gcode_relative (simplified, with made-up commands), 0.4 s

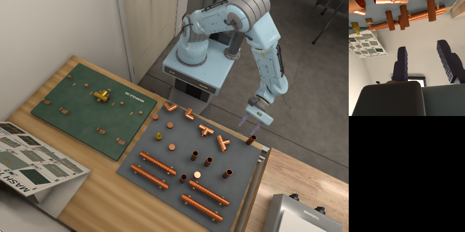R 392 358 125, 84 -21 -51, 24 97 0, 43. Base. Camera 873 254 883, -45 -17 -88, -46 89 7

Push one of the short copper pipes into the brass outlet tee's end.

G91 G1 X-10.1 Y44.5 Z-22.4 A-1.3 B-4.3 C12.2 S40.4
